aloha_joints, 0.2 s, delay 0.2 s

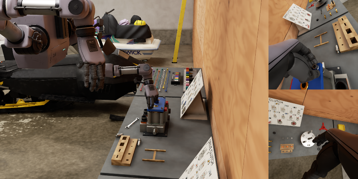R joints 1 118 97 -71 82 -137, 377 -456 1452, -40 23 -89, 71 -54 -46, 96, tips 15 -12 123, 26 105 124, 5 106 125, -16 106 122, -40 102 103. L joints 17 28 73 62 -83 -76, 485 395 990, -1 2 -100, -40 92 2, 15, tips 15 -32 125, 22 -62 125, 5 -61 125, -12 -42 56, -28 -39 52. Torso joints 698. Base. Camera 692 -1421 1753, -15 93 -33, 99 16 -2
[0.305, 0.490, 1.265, 1.076, -1.444, -1.334, 0.15, 0.015, -0.032, 0.125, 0.022, -0.062, 0.125, 0.005, -0.061, 0.125, -0.012, -0.042, 0.056, -0.028, -0.039, 0.052, 0.013, 2.063, 1.696, -1.231, 1.432, -2.397, 1.00, 0.015, -0.012, 0.123, 0.026, 0.105, 0.124, 0.005, 0.106, 0.125, -0.016, 0.106, 0.122, -0.040, 0.102, 0.103, 0.698, 0.000, 0.000, 0.000]

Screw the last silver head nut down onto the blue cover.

[0.011, 0.418, 1.617, 0.576, -0.992, -0.264, 0.17, 0.015, -0.031, 0.125, 0.022, -0.063, 0.125, 0.005, -0.062, 0.125, -0.012, -0.041, 0.062, -0.027, -0.038, 0.056, 0.012, 2.064, 1.695, -1.231, 1.432, -2.398, 1.00, 0.015, -0.012, 0.123, 0.026, 0.105, 0.124, 0.005, 0.106, 0.125, -0.016, 0.106, 0.122, -0.040, 0.102, 0.103, 0.698, 0.000, 0.000, 0.000]
